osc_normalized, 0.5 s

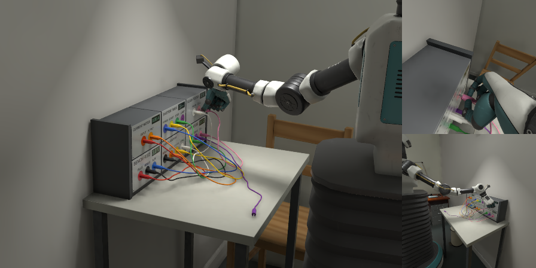R 573 -634 143, 45 10 -89, -10 -98 -16, 0, tips 18 35 106, 20 57 108, 6 45 63, -10 43 56, -22 42 51. Base. Camera 102 1074 621, 26 -92 -30, -96 -28 2

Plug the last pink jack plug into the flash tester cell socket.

[0.012, 0.000, -0.001, 0.000, 0.000, 0.000, 0.99, 0.004, 0.056, -0.033, 0.006, -0.049, -0.034, 0.000, 0.000, 0.000, 0.000, 0.000, 0.000, 0.000, 0.000, 0.000, 0.000, 0.000, 0.000]
